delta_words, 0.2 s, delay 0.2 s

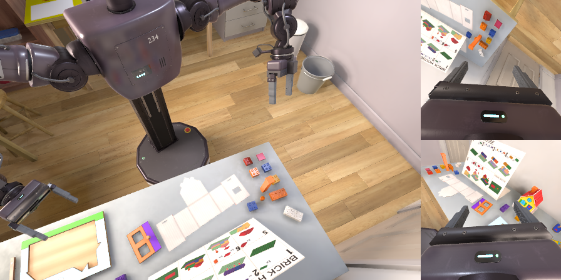R -442 626 107, 85 38 -37, -29 -25 -92, 104. L 235 554 489, 10 82 -56, 68 35 64, 104. Base. Camera 851, -1 87 50, 100 1 0

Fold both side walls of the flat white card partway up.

R right 36 down 58 near 4 tipaway 6 ccw 2 L left 25 down 67 away 2 tipaway 1 ccw 6 tipleft 17 B500500500
